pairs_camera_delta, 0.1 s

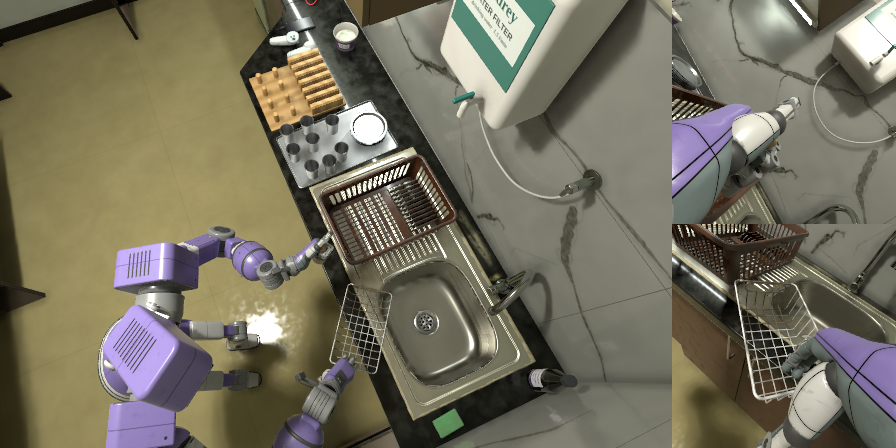R -9 446 1247, -20 28 94, 78 -54 33, 82, tips 15 -2 125, 21 95 126, 4 95 125, -12 96 121. L 14 97 1216, 96 22 -17, -26 92 -29, 0, tips 67 -94 80, 22 -39 60, 5 -38 52, -12 -36 49. Base. Camera 2293, -2 -35 -94

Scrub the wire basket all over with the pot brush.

R: position x=-2 y=+5 z=+1 rotation rx=+0.6 ry=+0.6 rz=+9.9 grip=-1 thumb thumb_x=+0 thumb_y=+0 thumb_z=+0 index index_x=+0 index_y=+0 index_z=+0 middle middle_x=+0 middle_y=+0 middle_z=+0 ring ring_x=+0 ring_y=+0 ring_z=+0 | L: position x=+0 y=+0 z=+0 rotation rx=+0.0 ry=-0.1 rz=+0.0 thumb thumb_x=-3 thumb_y=-2 thumb_z=+0 index index_x=+0 index_y=-4 index_z=-3 middle middle_x=+0 middle_y=-4 middle_z=+1 ring ring_x=-1 ring_y=-2 ring_z=-2 | base forward=+0 left=+0 turn_left=+0.0
